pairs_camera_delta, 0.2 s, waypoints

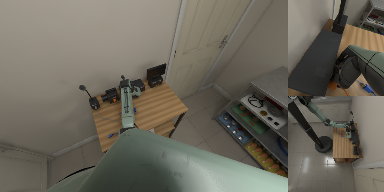R -112 -10 1010, -41 39 82, 88 -6 47, 0, tips 22 43 127, 25 69 130, 8 54 76, -14 51 68. Base. Head -71 53. Camera 1694, 0 -60 -80

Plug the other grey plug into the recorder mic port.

position x=+0 y=+0 z=-1 rotation rx=+0.1 ry=+0.0 rz=+0.0 grip=+1 thumb thumb_x=+1 thumb_y=+13 thumb_z=-7 index index_x=+2 index_y=-13 index_z=-7 middle middle_x=+0 middle_y=+0 middle_z=+0 ring ring_x=+0 ring_y=-1 ring_z=+0 | base forward=+0 left=+0 turn_left=+0.0
